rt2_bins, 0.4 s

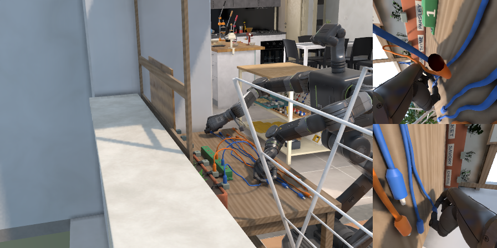R 536 -420 16, 19 -72 -67, 97 26 0, 2, tips 17 34 107, 18 58 109, 7 45 62, -10 44 55, -22 42 51. L 523 304 16, -4 75 -66, -100 -6 -1, 0, tips 18 -38 105, 18 -62 108, 6 -45 63, -10 -42 56, -22 -42 51. Base. Camera 1185 1647 685, -23 -93 -27, -97 25 -4

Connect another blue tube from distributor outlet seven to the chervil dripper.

0 119 128 132 128 128 128 255 128 128 128 128 128 128 128 128 128 128 128 128 128 128 128 116 127 134 126 128 128 255 128 128 128 128 128 128 128 128 128 128 128 128 128 128 128 128 128 128
